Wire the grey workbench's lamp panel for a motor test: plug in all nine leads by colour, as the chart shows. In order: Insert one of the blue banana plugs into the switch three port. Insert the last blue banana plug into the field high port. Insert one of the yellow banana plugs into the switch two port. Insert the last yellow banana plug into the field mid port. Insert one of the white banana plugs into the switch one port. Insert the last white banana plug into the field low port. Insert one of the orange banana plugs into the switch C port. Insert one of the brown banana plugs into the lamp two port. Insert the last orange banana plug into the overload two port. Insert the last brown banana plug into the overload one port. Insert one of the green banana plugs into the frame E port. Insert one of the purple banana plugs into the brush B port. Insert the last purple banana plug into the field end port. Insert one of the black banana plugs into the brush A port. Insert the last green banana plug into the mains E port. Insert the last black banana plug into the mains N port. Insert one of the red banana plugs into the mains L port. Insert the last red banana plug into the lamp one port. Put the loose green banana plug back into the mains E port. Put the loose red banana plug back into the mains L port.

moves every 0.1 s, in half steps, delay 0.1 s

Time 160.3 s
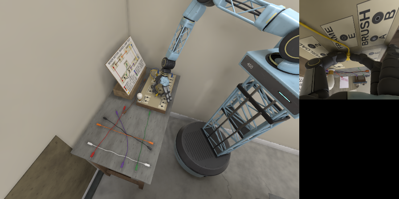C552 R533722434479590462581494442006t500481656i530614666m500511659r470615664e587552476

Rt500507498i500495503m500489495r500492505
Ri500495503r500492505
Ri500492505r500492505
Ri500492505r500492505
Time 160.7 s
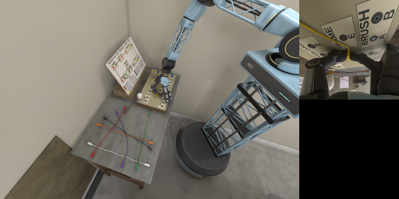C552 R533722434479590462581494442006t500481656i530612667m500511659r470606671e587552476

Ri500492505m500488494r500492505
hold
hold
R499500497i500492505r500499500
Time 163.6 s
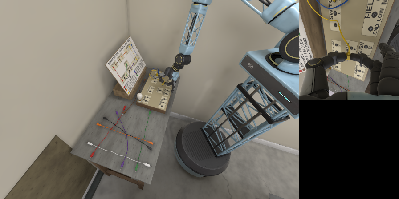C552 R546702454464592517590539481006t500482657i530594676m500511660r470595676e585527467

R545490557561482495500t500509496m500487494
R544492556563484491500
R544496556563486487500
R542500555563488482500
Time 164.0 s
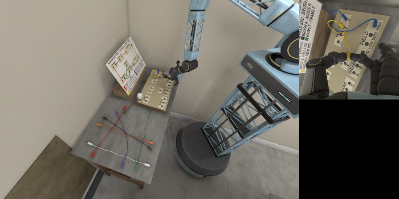C552 R555699466461579548592539510006t500482657i530594676m500512660r470595676e570533454

R541506552562490480500
R539510547559492476500
R534512544557492475500
R528518537550494476500
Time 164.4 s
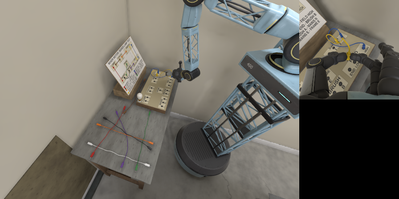C552 R563700477466559573594518530006t500483657i530594676m500512661r470595676e556550438

R523524530541496481500
R515530519527500487500
R509532509517500493500
R504528502
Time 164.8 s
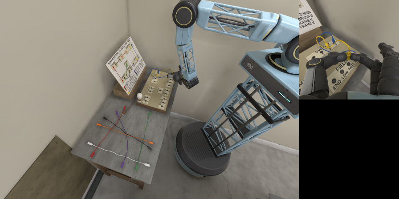C552 R566704483469544584594500535006t500483657i530594676m500512661r470595676e551566431

R502520501t500505497m500491495r500499500
R500510500t500503498m500494497
hold
Rt500504498
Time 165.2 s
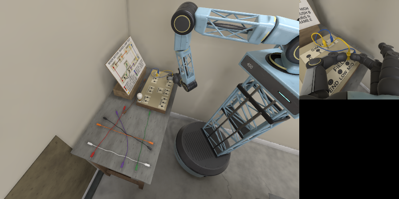C552 R567708483469542585594498535007t500482657i530594676m500512661r470594676e551570430

Rr500501500
hold
hold
R501508498499500497500
R499516497500500496500
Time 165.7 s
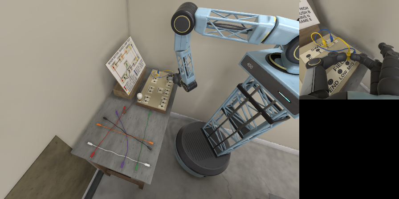C552 R567708483469542585594498535007t500482657i530594676m500512661r470595676e551570430

R499520497500500496500
R498518499
R499516502
R499514502
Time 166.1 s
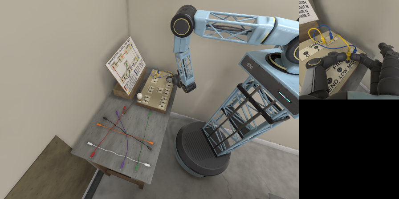C552 R567712483470542585594496535007t500482657i530594676m500512661r470595676e551573430

R500512500
R501510498
hold
hold
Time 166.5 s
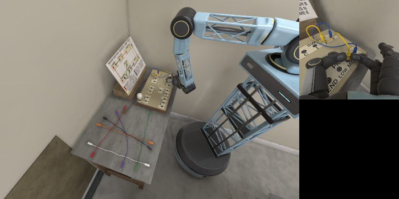C552 R567714483470543585594496535007t500482657i530594676m500512661r470595676e551575430

hold
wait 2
R500504500
R500508500
R500512500
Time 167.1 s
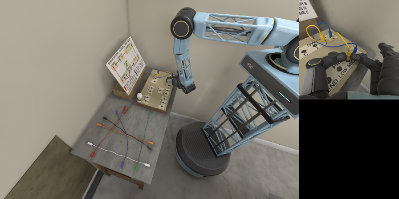C552 R567714483470543585594496535007t500482657i530594676m500512661r470595676e551576430

R500512500m500493497
R500510500t500506497m500492496
Rt500505498m500493497
Rt500505497m500492496
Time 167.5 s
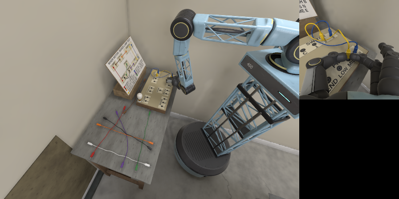C552 R567716483470543585594496535005t500483657i530594676m500511660r470595676e551577430

Rt500506497m500491496
Rt500507496m500490495
Rm500488494
Rt500508496
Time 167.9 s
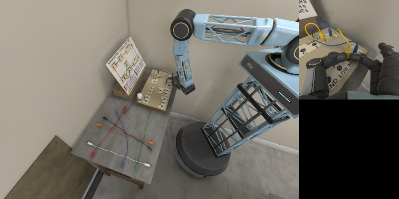C552 R567716483470543585594496535005t500483657i530594676m500511660r470595676e551577430

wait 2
R504504500
R505504498
R505508498
R504510500
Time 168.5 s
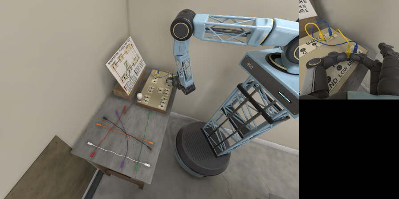C552 R567716482470543585594496535005t500483657i530594676m500511660r470595676e551577430

R503510499
hold
hold
hold
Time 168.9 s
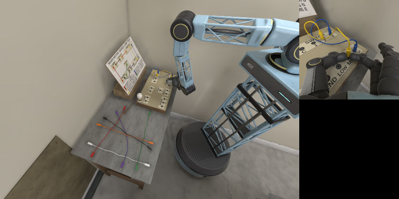C552 R567717482470543585594496535005t500483657i530594676m500511661r470595676e552578430

hold
hold
R500504500
R501504498
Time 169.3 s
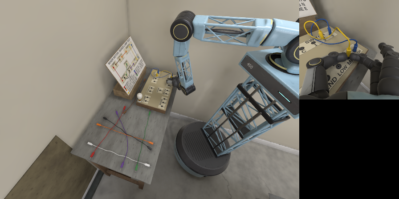C552 R567717482470543585594496535004t500483657i530594676m500511661r470595676e552578430

R501508498
R501510498
hold
R500504500
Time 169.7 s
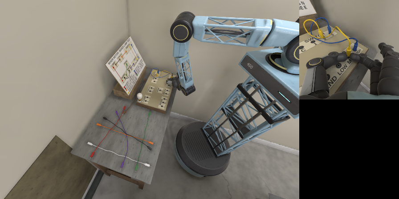C552 R567719482470543585594496535004t500483657i530594676m500511661r470595676e552580429

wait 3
R500500500t500504498m500493496
R500494500t500500499m500499500
R498478504498500499500t500499500m500501500
R495462509496500498500
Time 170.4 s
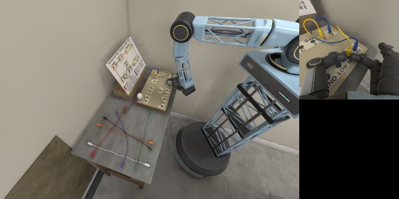C552 R567718482470543585594496535005t500483657i530594676m500511661r470595676e551578430

R493464514495500497500t500498500m500502500
R491476518493502496500t500498500m500502500
R494490512t500495500m500505500
R496496504t500497500i500513494m500506499r500512494
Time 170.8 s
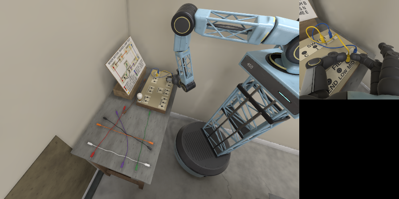C552 R566712485472547584594496534009t500481657i530594676m500513661r470595676e552569432

Ri500517491m500504499r500517491
Rt500501501i500517490r500520488
Ri500516489r500516489
Ri500514490r500513490
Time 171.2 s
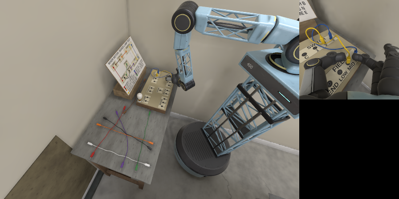C552 R566712485472547584594495534015t500479657i530611667m500518660r470612667e552569432

Ri500511492r500509493
Ri500506495r500506495
Rt500502500m500498500
R500498500t500505500i500501499m500495500
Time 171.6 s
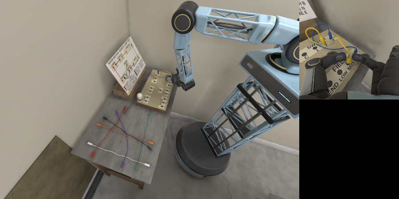C552 R566712485472547584594495534015t500480658i530623658m500518660r470624658e552569432

Rm500495500
Rt500504500m500495500
Rt500504500m500495500
Rt500504500m500495500
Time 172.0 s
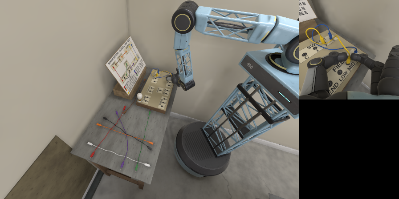C552 R566712485472547584594495534005t500484658i530623659m500513660r470624657e552569432

Rt500501499m500496498
Rt500508495i500499501m500487492r500495504
Rt500513492i500495504m500480487r500493506
Rt500515491i500491507m500478486r500493506
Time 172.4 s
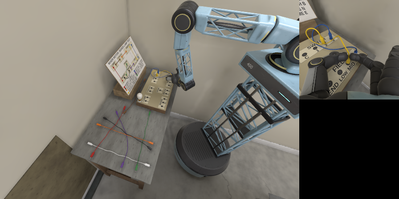C552 R565712485472547584594495534000t500485658i530622659m500509659r470622659e552569432

Rt500513492i500491507m500482489r500492506
Rt500509494i500492506m500487493r500492506
R500504500t500506497i500492505m500492497r500492506
R500508500t500504498m500495498r500492505
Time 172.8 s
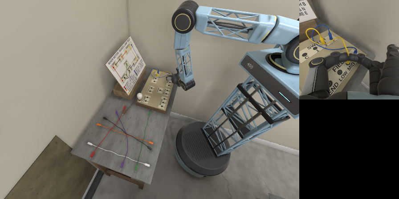C552 R566711485472547584594495534000t500488657i530612667m500506657r470613666e552568432

R500514500t500502499i500499501m500498500r500497502
R500518500i500502499r500501499
R500520500i500504497r500505496
R500520500i500505496r500505496
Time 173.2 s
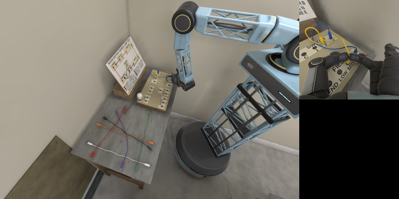C552 R566713485472547584594495534000t500487658i530610669m500509659r470609669e552570432

R500520500t500504498i500504497m500494498r500504497
R500518500
Rt500505498m500492497r500501500
Ri500499501r500499501
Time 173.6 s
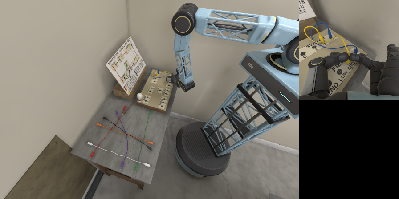C552 R566714485472546584594496534000t500487657i530614666m500509658r470613666e552571432

hold
Rt500506498i500497502m500490497r500497502
hold
Rt500507497m500489496r500497502
Ri500498501m500488495r500497502
Ri500498501r500497502
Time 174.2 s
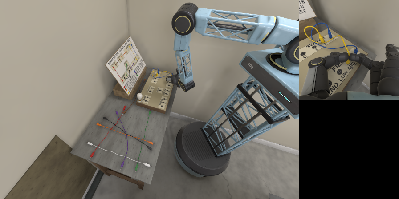C552 R566714485471547584594496534000t500487657i530610668m500509658r470610668e552571432

R500516500t500503498i500502498m500494497r500502498
R500514500t500495501i500510493m500505501r500510493
R500510500t500489502i500514490m500512502r500515489
R501506498t500488503i500512491m500514503
R501500494t500487503i500507494m500511502r500507494
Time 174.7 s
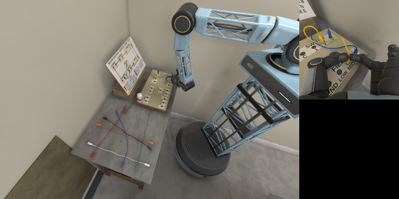C552 R566714485472547584594496534007t500484655i530620661m500515659r470621661e552571432

R502494487t500488504m500505501
R505484480502500501500t500496501m500501500
R509476469t500501500i500502498e490490479
R512468459m500499500
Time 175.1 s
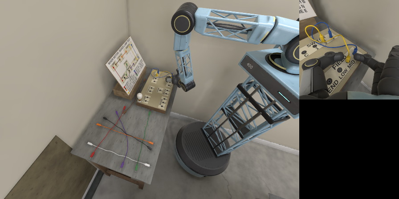C552 R567712482472547584594496534026t500473658i530623659m500523660r470624658e551569430

R515462447499500502500i500503497
R512460437494498499500
R504460426488498496500
R489470411479496492500
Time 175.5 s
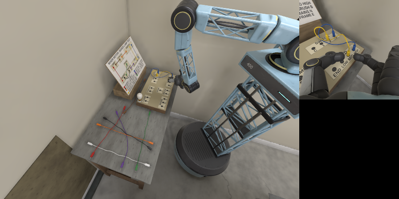C552 R570704471471549582593496535023t500476658i530622659m500522660r470623658e549561426

R476482401471494490500
R464494394463492488500
R457502391457490487500
R454506387455488486500
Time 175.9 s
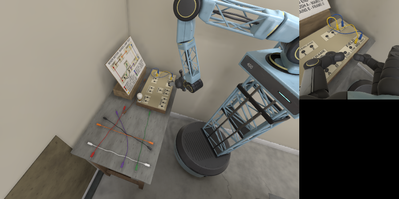C552 R565701450472567569592497540023t500476658i530622659m500522660r470623658e549545422

R454506387454488485500
R452504386454486488500
R452504386454484488500
R454504387454484488500
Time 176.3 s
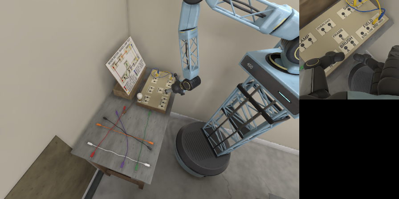C552 R557703426475586544588501548023t500476658i530622659m500522660r470623658e552532423

R452504386454484488500
R452504386454482488500
R451506388454480488500
R453506389454480488500
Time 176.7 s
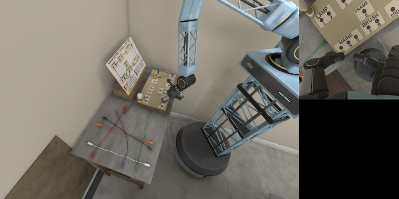C552 R549704402480597514582509556023t500476658i530622659m500522660r470623658e555526424

R454504387454480488500
R452504386454478488500
R451506388456478489500
R451508388456476489500
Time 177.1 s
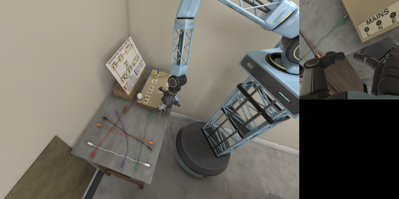C552 R540705378490598484575519564023t500476658i530622659m500522660r470623658e554528424

R453510389459474488500
R453514389462472486500
R451518388468470484500e464558439
R453520389473468482500e460560415
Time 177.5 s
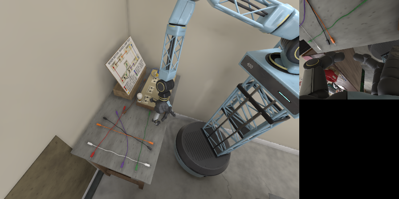C552 R532708355505591459565528570023t500476658i530622659m500522660r470623658e548537414

R456520392480468483500
R455518390488466483500e463564383
R456520388498462481500e471570384
R454522387509462482500e478574375
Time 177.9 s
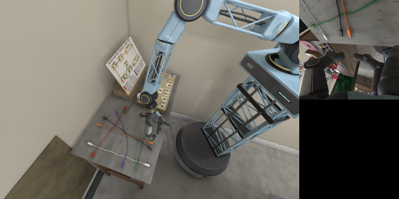C552 R524712332527584453551529581023t500476658i530622659m500522660r470623658e541550391

R455524390519464485500e487576370
R458524393530466490500
R460524401538468497500
R467526414537472503500
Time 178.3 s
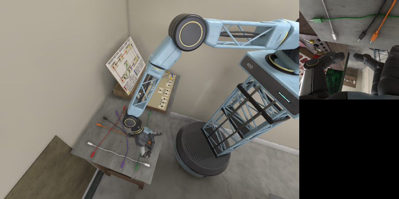C552 R516716311545585474532512594022t500476658i530622659m500522660r470623658e541563360

R473526428533478506500e522560390
R483522458521486506500
R490516488
R497508496503498504500
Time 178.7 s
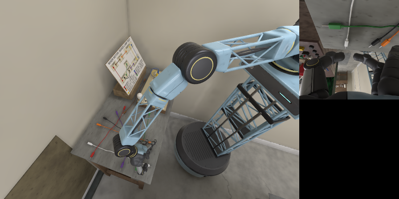C552 R512721299545589497518494598022t500476658i530622659m500522660r470623658e545573344

hold
hold
hold
R501500503
